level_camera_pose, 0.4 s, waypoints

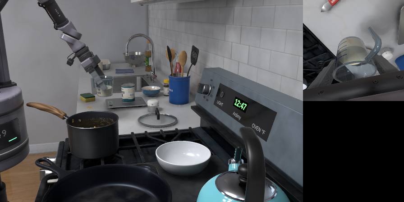R -216 320 1362, 53 85 2, -3 -1 100, 86. Camera 1424, 0 28 96, 100 1 0
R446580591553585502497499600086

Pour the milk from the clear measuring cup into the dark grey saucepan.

R442575567547588496518494598076
